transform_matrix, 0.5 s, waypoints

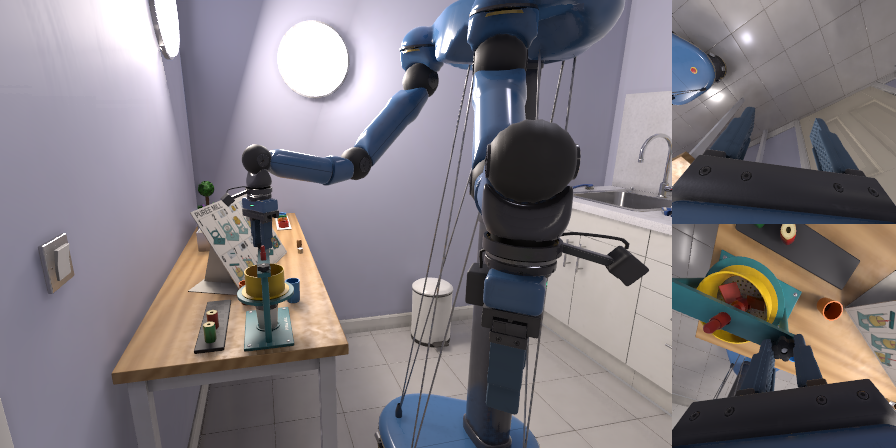R 620 22 212, 0 -1 -100, 59 -81 1, 26. L 377 736 263, 0 0 -100, 65 76 0, 71. Base. Camera 622 1057 526, -19 -95 -25, -98 20 -2
right matrix: 0.808 0.590 0.004 0.620 0.590 -0.808 -0.007 0.022 -0.001 0.008 -1.000 0.212; gripper: 0.026
left matrix: -0.760 0.650 0.003 0.377 0.650 0.760 0.002 0.736 -0.001 0.003 -1.000 0.263; gripper: 0.071
base: 0.000 0.000 0.000

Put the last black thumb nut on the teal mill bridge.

right matrix: 0.808 0.589 0.003 0.619 0.589 -0.808 -0.007 0.022 -0.002 0.007 -1.000 0.211; gripper: 0.039
left matrix: -0.760 0.650 0.003 0.377 0.650 0.760 0.002 0.737 -0.001 0.003 -1.000 0.263
